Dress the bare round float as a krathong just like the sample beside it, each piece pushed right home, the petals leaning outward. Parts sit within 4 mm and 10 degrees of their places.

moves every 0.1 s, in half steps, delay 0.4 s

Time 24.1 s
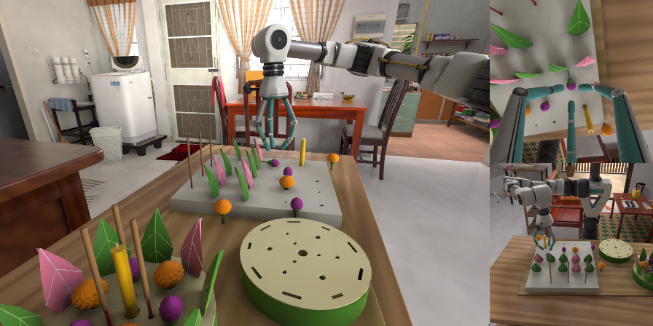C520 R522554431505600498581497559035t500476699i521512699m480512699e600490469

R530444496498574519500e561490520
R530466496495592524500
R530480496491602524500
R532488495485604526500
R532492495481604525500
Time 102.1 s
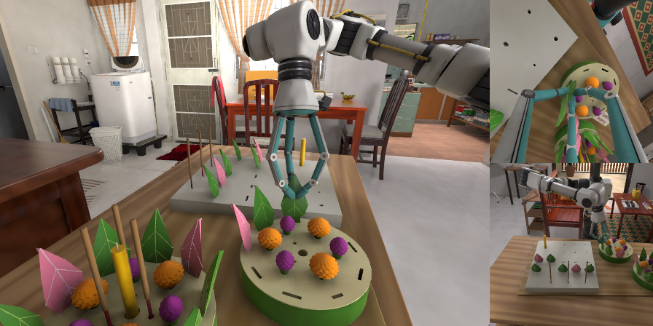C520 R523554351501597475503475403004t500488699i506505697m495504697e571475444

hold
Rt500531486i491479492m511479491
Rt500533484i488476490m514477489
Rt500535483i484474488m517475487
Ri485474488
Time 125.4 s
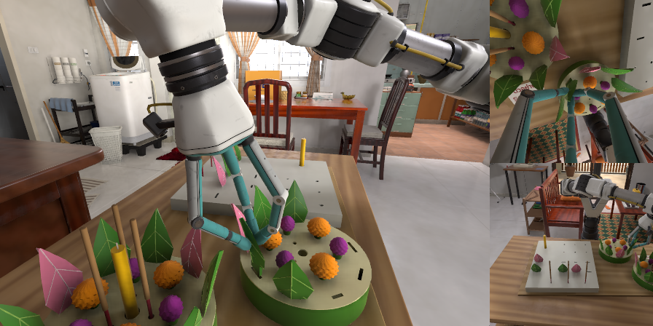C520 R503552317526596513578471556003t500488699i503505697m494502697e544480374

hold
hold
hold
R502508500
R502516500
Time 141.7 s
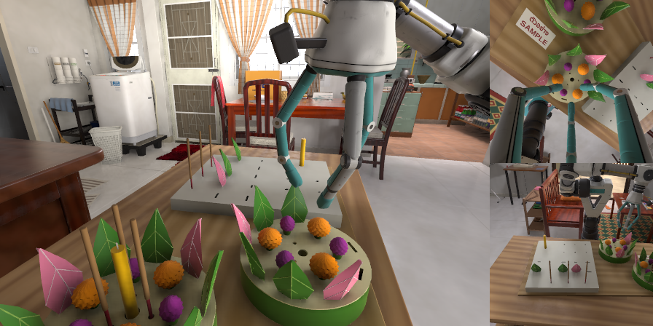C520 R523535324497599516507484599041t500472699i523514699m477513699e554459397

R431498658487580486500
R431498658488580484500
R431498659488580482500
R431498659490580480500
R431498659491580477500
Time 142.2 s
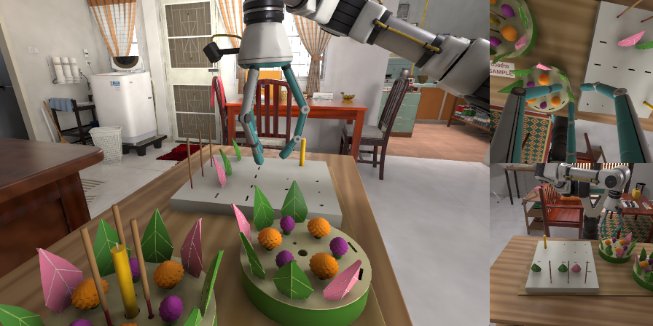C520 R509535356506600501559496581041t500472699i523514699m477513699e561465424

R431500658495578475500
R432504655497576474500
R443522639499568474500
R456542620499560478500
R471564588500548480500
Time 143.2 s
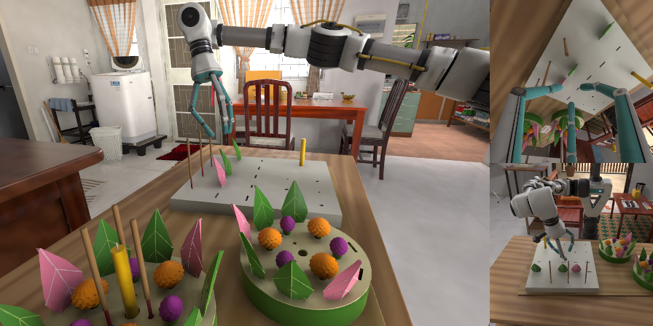C520 R483540415524593473596473492041t500472699i523514699m477513699e556485429

R509518492
hold
hold
hold
hold
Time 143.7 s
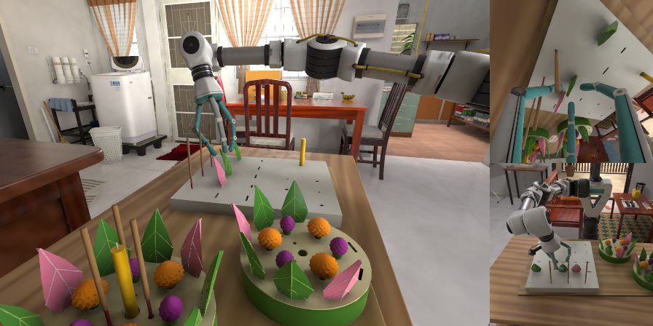C520 R484553417526592471593469483041t500472699i523514699m477513699e556491433

hold
hold
R503496495
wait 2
R509510492t500504500i496497500m504498500
R514522491500500502500
R516528490t500504500
R514524491t500504500i496498500m503498500
R511514492t500504500i496498500m503498500
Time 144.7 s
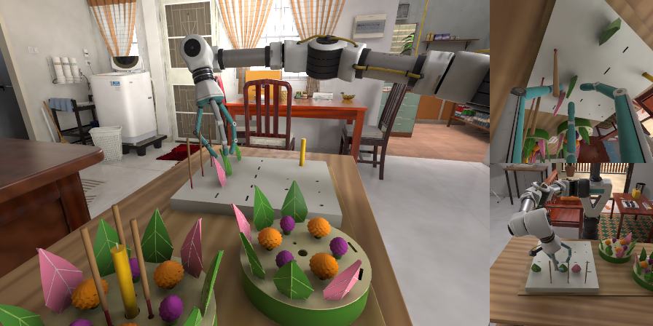C520 R485555416525592471593469483041t500472699i523514699m477513699e557491433

Rt500504500i496498500m503498500
Rt500504500i496498500m503498500
Rt500504500i496498500m503498500
Rt500504500i496498500m503498500
R504498497t500504500i496498500m503498500
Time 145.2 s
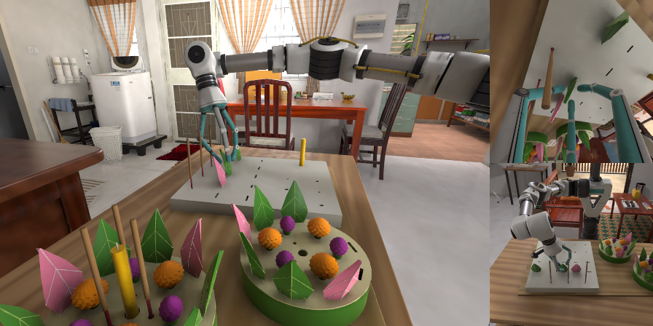C520 R487559415525592471594469483028t500479699i517510699m482510699e559492437

Rt500504500i496498500m503498500
Rt500504500i496498500m503498500
Rt500501500i500499500m503498500
R504496497t500499500m504498500
R502482498t500505498i494495497m505497498
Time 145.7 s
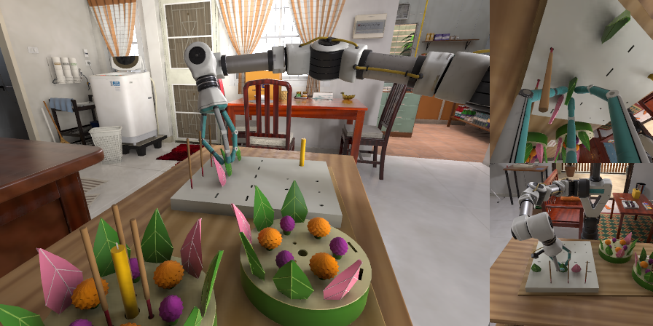C520 R487560415525592471594469483016t500485699i511507699m487507699e560492438

R504466497t500518493i478487490m518490492
R505446493500496502500t500529487i466480482m529483484
R511432485499490504500t500532485i467478480m531480481
R529418461499472513500t500531486i472477482m529480482
R548416435497450523500i474475482m530479482
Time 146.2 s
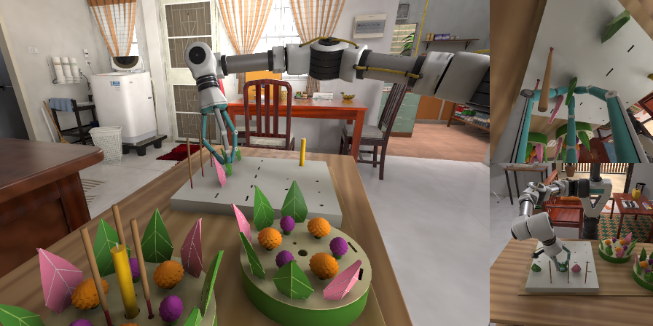C520 R487559415525592471594469483011t500486699i510506699m491505699e560492438

R565426411495426534500t500529487i474474482
R573442401494410540500t500528488i474473482m529479482e556452543
R576458396496400542500e551460536
R576464396498396539500i475473482e540468526
R576466396502394538500i476472482e534472517
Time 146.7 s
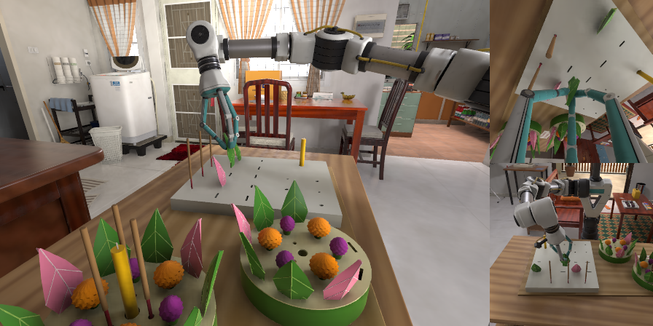C520 R490547410523593473597475495003t500490697i502507697m494504697e563484440

R576468396503394536500
R574468397505394534500
R574468397509392531500t500529487i477471482m528479483
R574470397512392528500e496476482
R574470397516392525500e492468473
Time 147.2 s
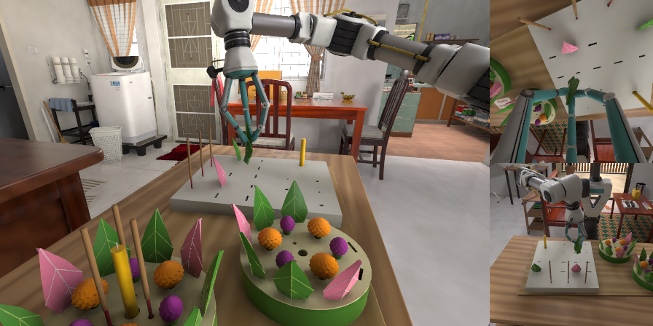C520 R504538391511598483581501559003t500489698i502506697m494504697e574474447

R576470396519392523500i478471483m527480484e486464464
R577470398523392520500e481464457
R577470398524392517500e476460444
R574472397528392517500i479470483m526481484
R574476397530392514500
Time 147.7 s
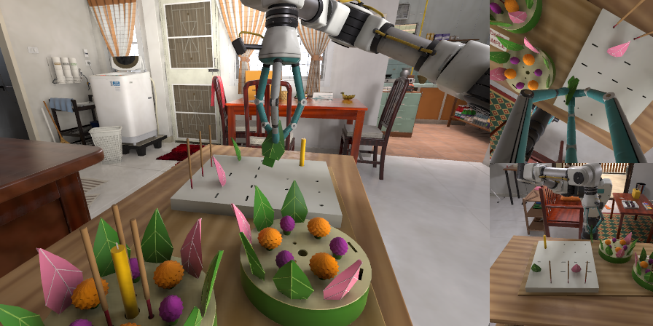C520 R518532371497600493517507598002t500489698i502505697m495503697e575469445

R574482397533392511500
R574496397537394509500e461466404
R573516401538396506500t499531487i480469483m525481485e461470392
R564552413542396504500e457484394
R551584432541400502500
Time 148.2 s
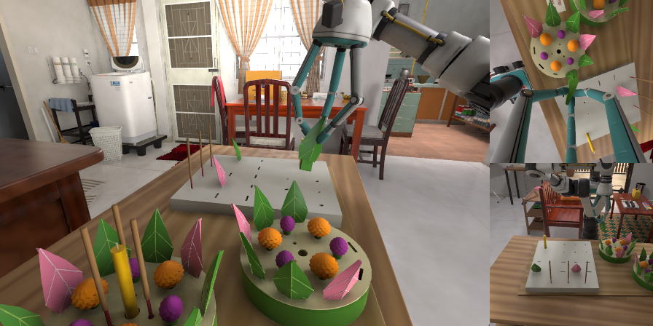C520 R532526351484599504444487582002t500488698i503505697m495503697e570459432

R532604457537418500500i481468483m524481485
R518608478526440499500
R508588490516464499500
R505564497508480500500
R504538497t499531486i482468483m522481486
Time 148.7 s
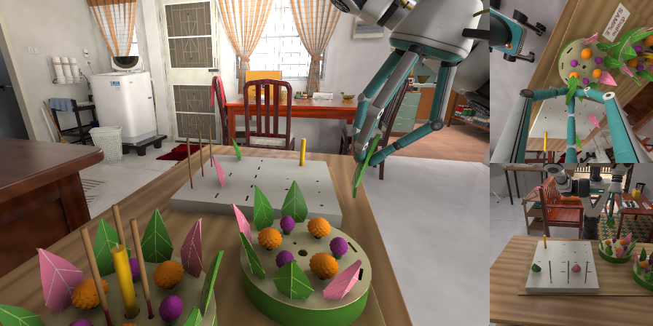C520 R545532334472595516406470517002t500488698i503504697m495503697e562454410

R504524499
R502512498
hold
hold
Ri482469484m521481486
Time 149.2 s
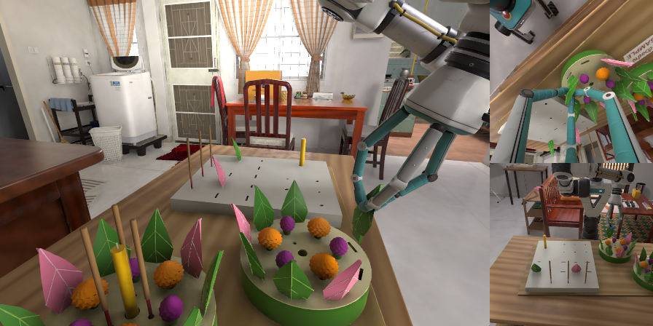C520 R546549331467592519406469486002t500488698i503504697m495503697e555460402

hold
hold
Rm520480487
hold
R500498498
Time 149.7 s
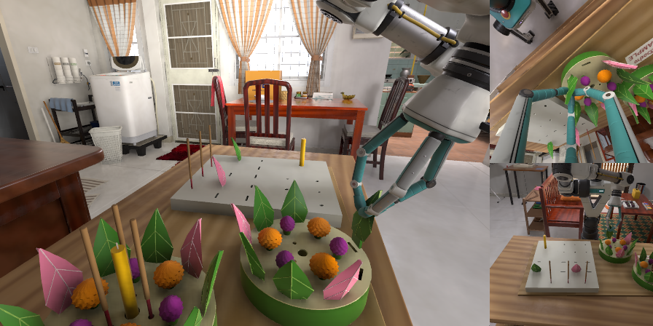C520 R546550331467592519406469486002t500487698i504503697m495502697e555461402

Rt499533486i483470485m520480487
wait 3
Rm519479487
hold
hold
R500502500500496500500
R498504502500490500500
R499508504500488498500i483471486m518478487
R499508504500486498500
R501510504
R500510500
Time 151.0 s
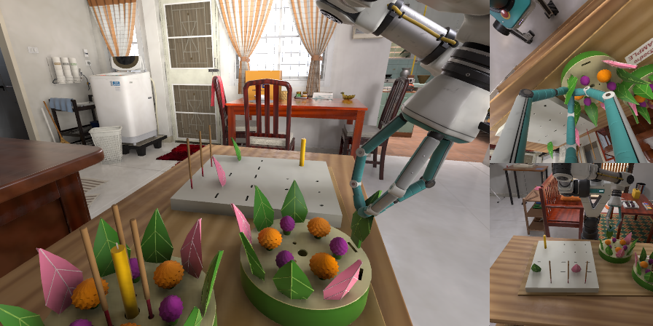C520 R546550331467593519406469485002t500487698i504503697m495501697e555461402

R500512498
R502516498
R502518498
R502520498i484472486m517477487e496506501
R502518498
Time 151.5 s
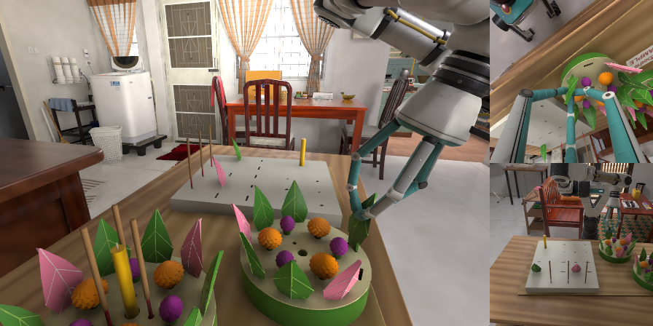C520 R546553332467593516407470479002t500487698i504503697m495501697e554463405

R502516498
R502510498
R502506498
hold
hold
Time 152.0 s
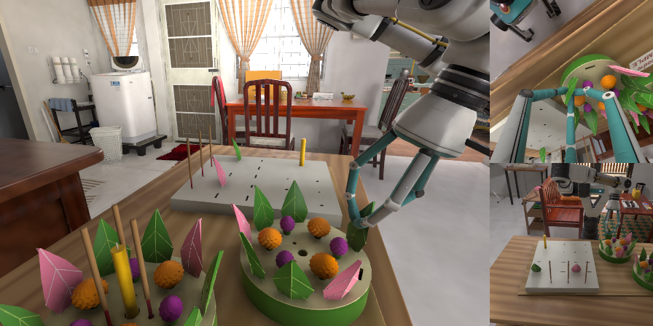C520 R545556332467593516407470478003t500487698i504503697m495501697e553464404

Rt500517494i490489495m510489495
R500502498t500499500i500500501m500500501
R500500498i501500500m499500500
Rt500498500i502500500m499500500
Rt500499500i502500499m498500499
R502496500t500498500i502501500
Rt500491501i513506501m488507501
R504490497t500485501i517509502m485510502
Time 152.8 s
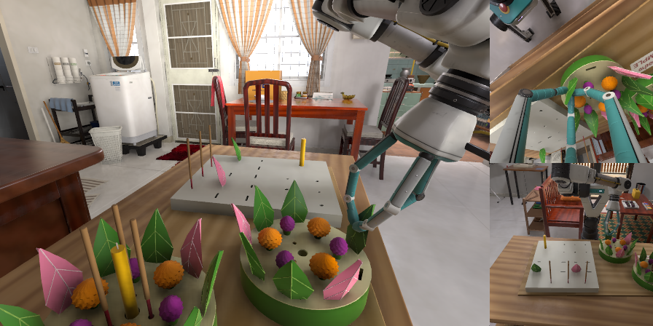C520 R546557332466593516407470478006t500485698i504505698m494503698e553464404

R509474494498502500500t500489501
R513452493496510501500t500497500m493505501
R512418499487530499500t500502500i503501500
R502394512481552498500
R476398534473576496500e543476577
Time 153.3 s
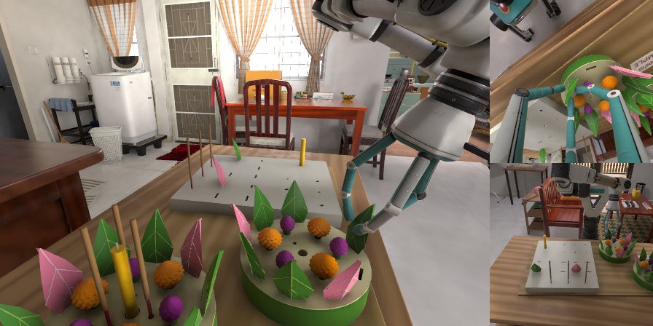C520 R546557332466593516407470478028t500475699i516510699m483508698e553464404

R450418555469592496500e546488593
R429446570468602494500
R418468578468608492500
R411482580472608492500
R409490580476610491500
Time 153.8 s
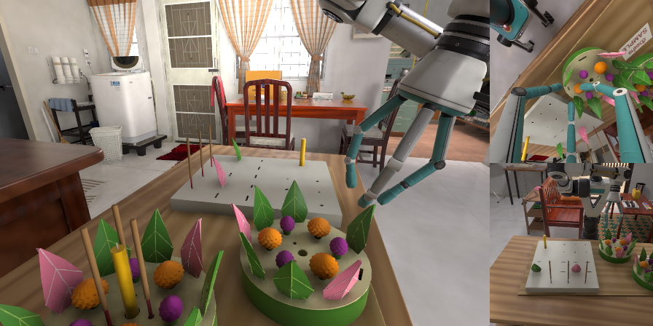C520 R546542334471595514405470504041t500472700i523514699m477513699e558459410

R409494580480610490500e519524551
R409494580484610491500
R409494580486610491500
R409494580489610488500
R409496580491610488500
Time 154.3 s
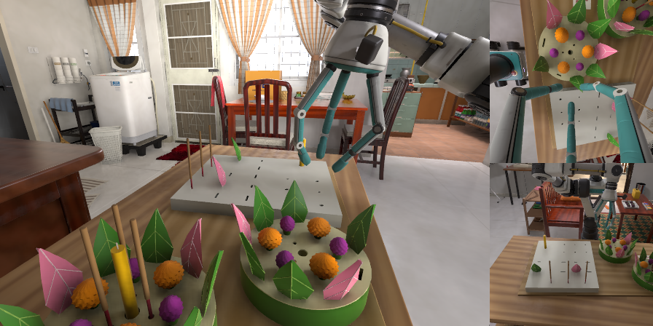C520 R531535349486599509434484573041t500472700i524514699m477513699e565463428

R407496581495610487500e489514496
R409496580499612484500
R409494580503612483500
R409496580507610482500
R409498582508610482500
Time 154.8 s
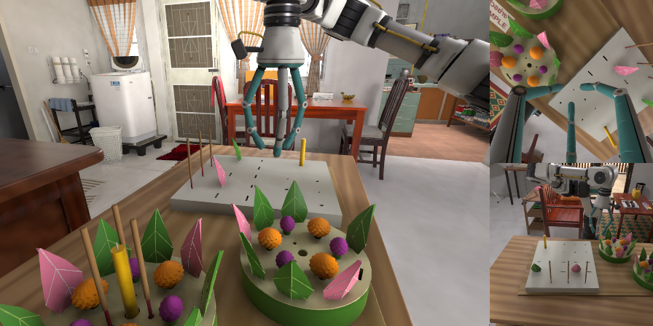C520 R513534365500600504504496600041t500472700i524514699m477513699e566467433

R409502580512608481500
R412510580514608481500
R425528573516600480500
R438544566519592482500
R456562554519578484500
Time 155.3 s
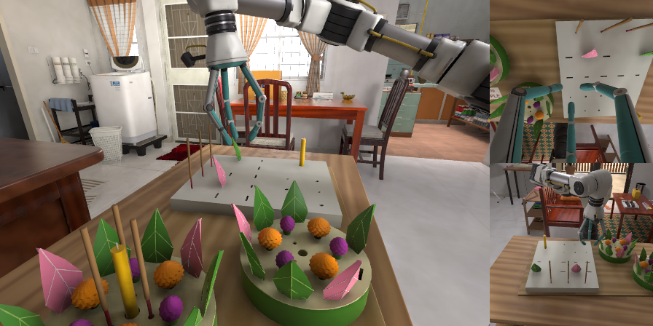C520 R494534382515599499573489568041t500472700i524514699m477513699e561470428

R479578537516564487500
R498582521512546491500
R510570508509528494500
R515548501
R513530495
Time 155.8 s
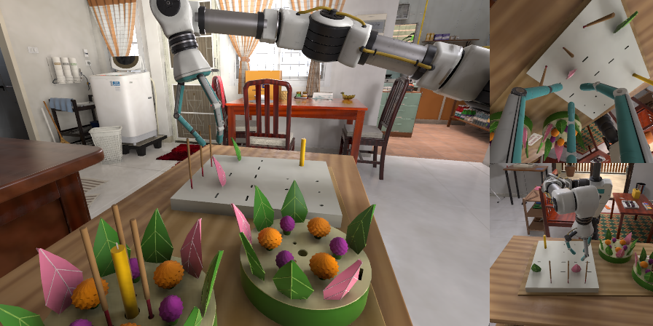C520 R480540397527596494596473504041t500472700i524514699m477513699e549482413

R509516496
R505508497
hold
hold
hold
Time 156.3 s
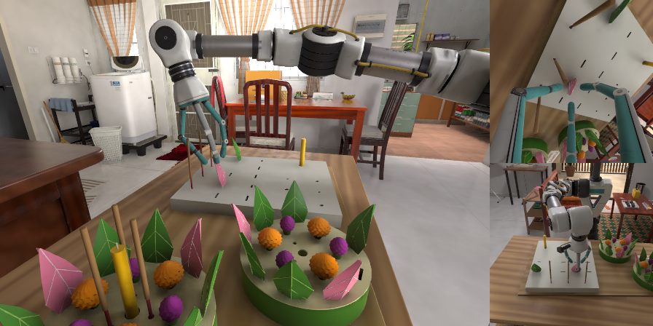C520 R480553399531595494593469482041t500472700i524514699m477513699e548489415

hold
hold
R505496497
hold
hold
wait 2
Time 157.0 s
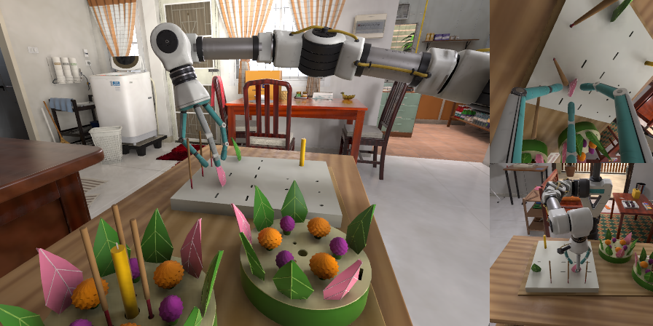C520 R480555399531595494593469482041t500472700i524514699m477513699e548489415

R511510496t500505500i496498500m504498500
R519522494
R523528493t500505500i496498500m504498500
R522526495t500505500i496498500m504498500
R513516495t500505500i496498500m504498500
Rt500505500i496497500m504498500
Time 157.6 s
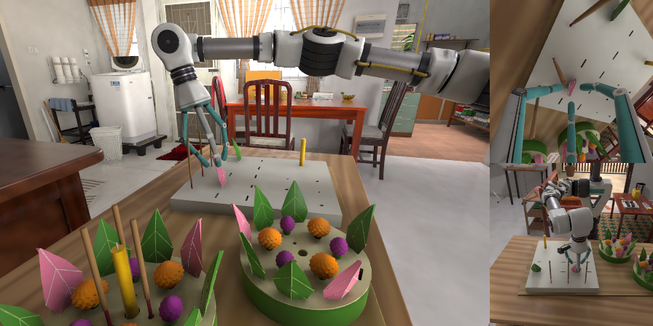C520 R481555399531595494593469482037t500475700i522513699m478512699e548489416

Rt500505500i496497500m504498500
Rt500505500i496498500m504498500
R504498497t500505500i496498500m504498500
Rt500505500i496498500m504498500
Rt500505500i496497500m504498500
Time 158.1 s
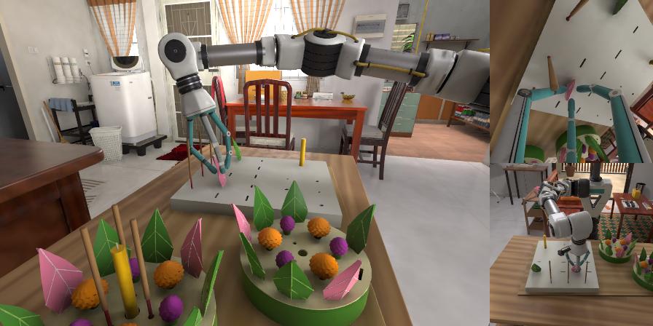C520 R484560398531595494593469482023t500483699i516509699m484509699e550489421

Rt500500499i501500500m504497500
Rt500511496i487492495m512492495
R504496497t500523490i473484486m526484487
R502482498t500532485i463477478m534479479e500492490
R504464497t500532485i471478482m529479482e502486489
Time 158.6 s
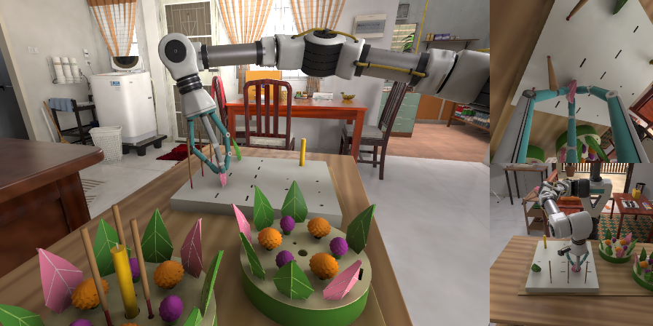C520 R484560398531595494593469482013t500489700i512507700m489507700e550489421

R505444495498494502500i472476482m528478482e502476489
R512432489495486503500t500530487
R528422476488460509500i473475483m527477483
R545422462478432513500
R557430451471410518500i474474483m527476483
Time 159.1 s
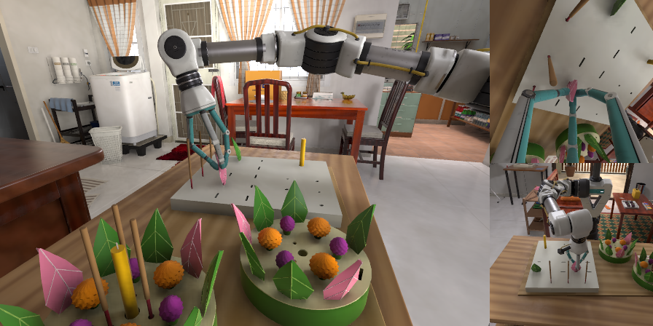C520 R484557398530595494593469482003t500491698i504507697m496506697e551487421

R562446446468398521500
R564460444468392523500
R563466442470388523500t500531486i475473483m526476483
R565468441472388524500e534494546
R565470439475386526500e531496541
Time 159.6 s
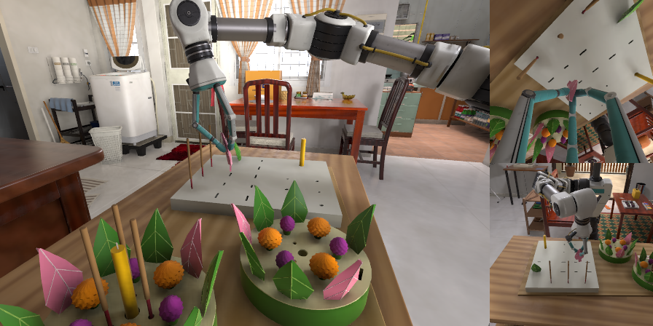C520 R490543393525597493595477523003t500490698i504506697m496505697e556478426

R563470440475386526500i476473483m525476484e533502540
R565470441477386527500e526506535
R565472441481386526500e525506532
R565472441483386528500i477472484m523476484
R563472440486386530500
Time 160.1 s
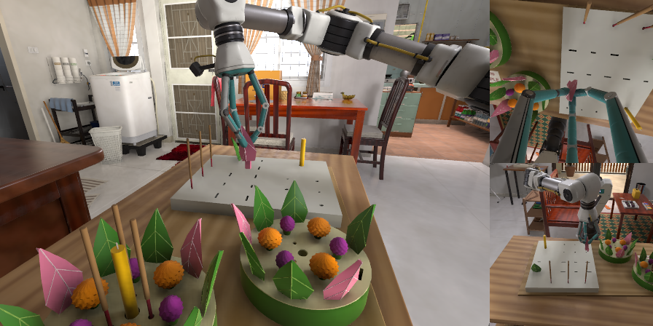C520 R502537381515598489551501586003t500490698i504506697m496505697e565475437

R563470442488386529500
R565472441490386531500
R565472441492386532500i478472484m522476485e511506514
R565476441496386531500
R567478439499386533500
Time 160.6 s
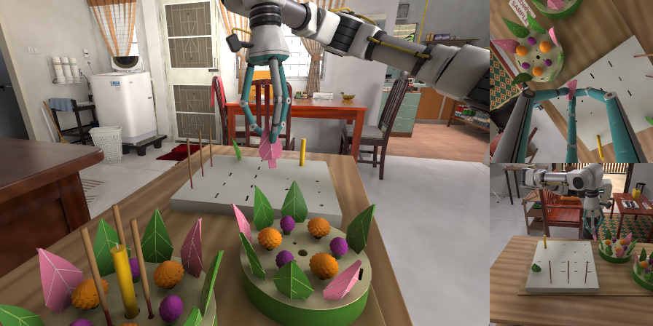C520 R514531369505599486472515595003t500490698i505505697m496504697e570476443

R567488439501386533500t500532485i479472484m521476485
R563500440503388534500e495518503
R562516444505388536500i480471485m520476486e495520505
R557534449508388537500e493528506
R545556460510388537500e495542513
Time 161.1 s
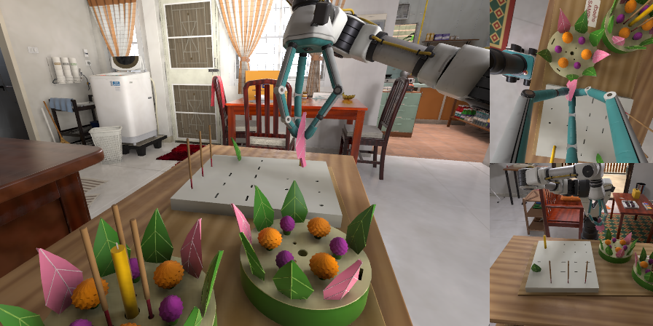C520 R527526357495598482410504544003t500489698i505505697m496504697e571476445

R533572473512390536500
R521584483511404532500t500534485i481471485m519477486
R512590489510420527500
R505578495508446519500
R504560497504468511500i482471486m518477487
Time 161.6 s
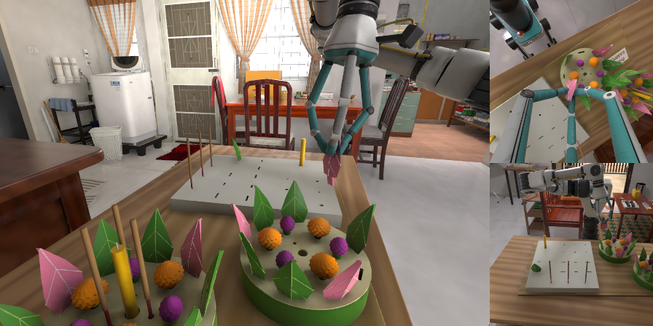C520 R537533347485597480408479467002t500488698i505504697m496503697e570480445

R504538497
R504524497
hold
R502504498m517476487
hold
